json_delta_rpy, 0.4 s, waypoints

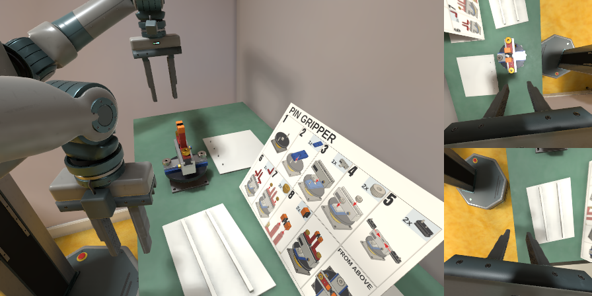R 486 -217 149, 0 0 -100, 99 10 0, 44. L 466 217 264, 0 -1 -100, -92 -39 0, 50. Base. Camera 666 -472 519, -4 84 -55, 100 2 -3

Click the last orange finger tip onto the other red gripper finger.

{"right": {"position": {"x": 0.1, "y": -0.1, "z": -0.1}}, "left": {"position": {"x": -11.7, "y": 18.2, "z": -8.4}, "rotation": {"roll": 0.3, "pitch": 0.4, "yaw": 0.7}}, "base": {"forward": 0.0, "left": -0.1, "turn_left": 0.0}}
